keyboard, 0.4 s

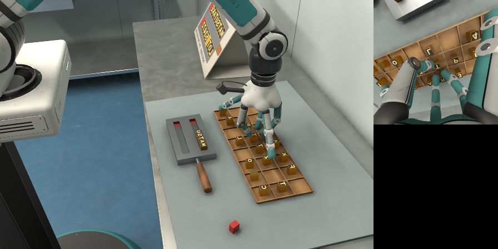R 162 599 739, -4 100 -2, 89 4 46, 24, tips 0 -20 147, 112 -36 129, 12 16 146, -12 16 146, -113 -37 129. Base. Camera 656, -2 61 79, 100 4 0

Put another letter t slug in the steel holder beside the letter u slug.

> a1 f17 w7 x2 thumb 0 2 0 ring 1 -1 0
